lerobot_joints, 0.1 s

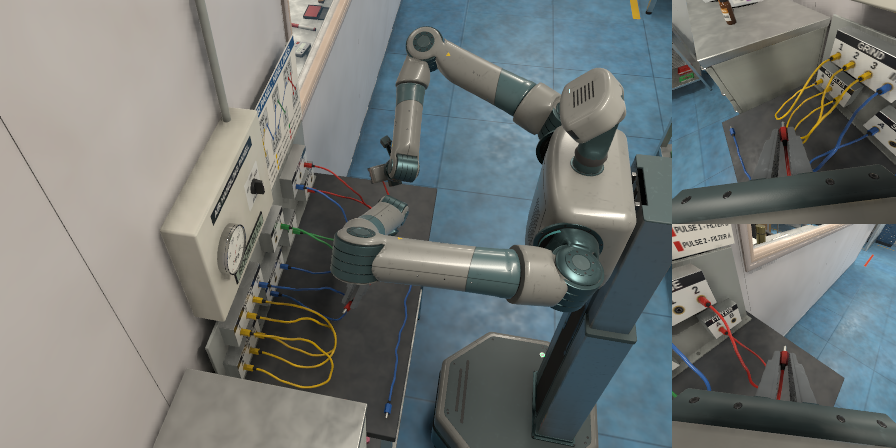R joints 103 29 -128 125 63 -99 -23, 559 -299 199, 36 -61 -71, -86 -51 1, 16. L joints 101 14 -123 117 77 -101 -9, 545 187 199, 29 63 -72, 92 -38 3, 16. Torso joints 786. Base. Camera 325 1038 1515, 18 -63 -75, -97 -23 -4
{"right_j1.pos": 102.9, "right_j2.pos": 29.1, "right_j3.pos": -127.9, "right_j4.pos": 124.8, "right_j5.pos": 62.6, "right_j6.pos": -99.2, "right_j7.pos": -22.5, "right_grip.pos": 12, "left_j1.pos": 101.2, "left_j2.pos": 13.5, "left_j3.pos": -122.5, "left_j4.pos": 116.6, "left_j5.pos": 76.8, "left_j6.pos": -101.1, "left_j7.pos": -9.0, "left_grip.pos": 12, "t1.pos": 785.8, "forward.pos": 0.0, "left.pos": 0.0, "turn_left.pos": 0.0}

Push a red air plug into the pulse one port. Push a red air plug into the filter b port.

{"right_j1.pos": 105.7, "right_j2.pos": 35.2, "right_j3.pos": -131.6, "right_j4.pos": 126.5, "right_j5.pos": 50.6, "right_j6.pos": -91.7, "right_j7.pos": -36.1, "right_grip.pos": 0, "left_j1.pos": 102.0, "left_j2.pos": 8.9, "left_j3.pos": -121.8, "left_j4.pos": 113.2, "left_j5.pos": 69.9, "left_j6.pos": -97.3, "left_j7.pos": -19.0, "left_grip.pos": 0, "t1.pos": 786.4, "forward.pos": -0.1, "left.pos": 0.0, "turn_left.pos": 0.0}
